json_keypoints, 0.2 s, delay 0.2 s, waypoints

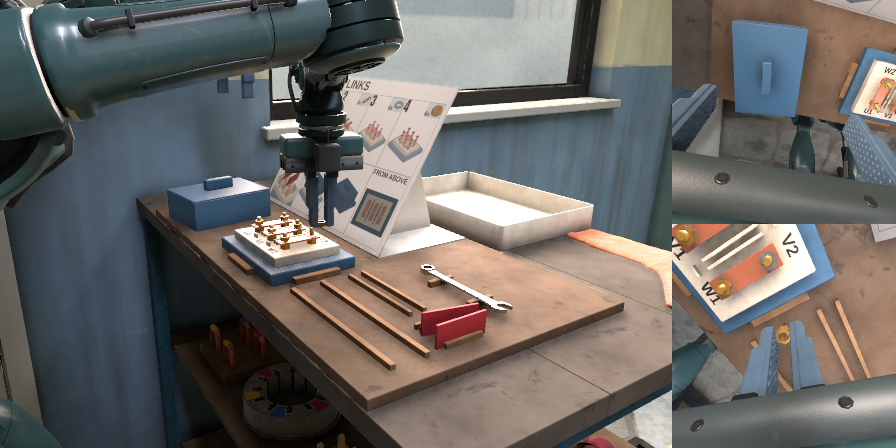R 481 -29 108, -1 -1 -100, 96 -28 -1, 12. L 499 321 266, 0 0 -100, 0 -100 0, 110. Base. Camera 79 -711 355, 50 81 -31, 85 -53 0
{"right": {"points": [481.8, -27.7, 228.2, 465.4, -24.1, 108.3, 496.1, -32.9, 108.1]}, "left": {"points": [498.5, 320.6, 385.6, 498.5, 255.7, 265.6, 498.5, 385.7, 265.7]}, "base": [0.0, 0.0, 0.000]}

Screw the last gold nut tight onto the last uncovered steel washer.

{"right": {"points": [493.9, 23.5, 219.4, 479.6, 24.0, 99.4, 508.4, 21.4, 99.4]}, "left": {"points": [499.0, 319.7, 385.7, 499.0, 254.7, 265.7, 499.0, 384.7, 265.6]}, "base": [-0.1, -0.2, 0.000]}
